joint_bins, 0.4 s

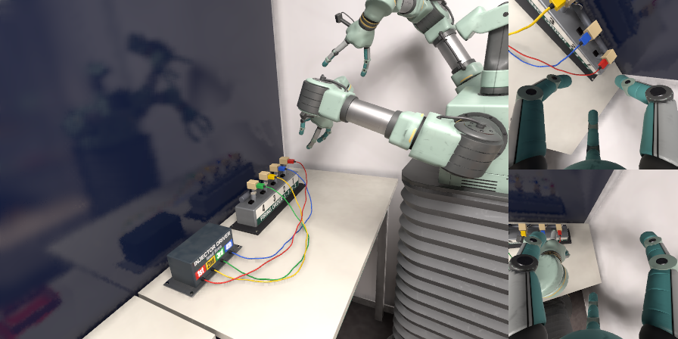R joints 145 18 -95 97 -135 137 -46, 471 -115 564, 65 -35 -68, -45 -89 3, 142, tips 0 -82 147, 71 41 147, -71 41 147. L joints 109 6 -99 91 -134 91 60, 593 -60 276, 57 -6 -82, 82 0 57, 74, tips 0 45 147, 39 -22 147, -39 -23 147. Torso joints 408. Base. Camera -29 975 630, 63 -69 -36, -76 -64 -11

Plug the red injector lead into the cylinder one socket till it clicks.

done
